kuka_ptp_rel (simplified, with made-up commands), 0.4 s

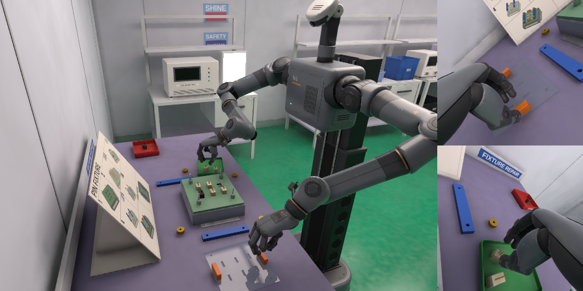R joints 53 44 -81 117 25 -111 131, 504 -123 914, 9 -11 -99, 65 -75 14, 22, tips 17 28 124, 25 66 124, 6 66 125, -13 40 66. L joints -8 88 -28 114 28 -24 59, 515 410 902, 13 -1 -99, -99 6 -13, 24, tips 17 -27 124, 25 -67 124, 6 -67 124, -13 -41 66. Torso joints 709. Camera 862 953 1521, -32 -84 -43, -93 36 0

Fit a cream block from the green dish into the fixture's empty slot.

R: PTP_REL {A1 -0.08, A2 -1.21, A3 0.46, A4 -1.48, A5 0.71, A6 -1.37, A7 1.01}
R: GRIP(21.8)
L: PTP_REL {A1 0.04, A2 0.00, A3 -0.04, A4 -0.04, A5 0.05, A6 0.04, A7 -0.04}
